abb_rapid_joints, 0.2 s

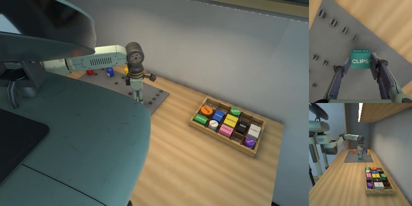R joints -73 107 78 127 70 89 11, 591 41 59, 0 0 -100, -91 -41 0, 52. Torso joints 569. Base. Camera 27 -252 677, 66 24 -71, 35 -94 0
MoveAbsJ [-73.1,106.5,78.1,126.7,69.5,89.3,10.8], vmax, fine, tool0;
g_MoveTo 52.0;
Set_torso [568.8];
Set_base [0.0,0.0,0.0];

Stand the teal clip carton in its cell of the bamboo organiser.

MoveAbsJ [-72.8,107.5,76.5,125.8,67.8,90.3,10.6], vmax, fine, tool0;
g_MoveTo 42.8;
Set_base [-0.1,0.0,0.0];
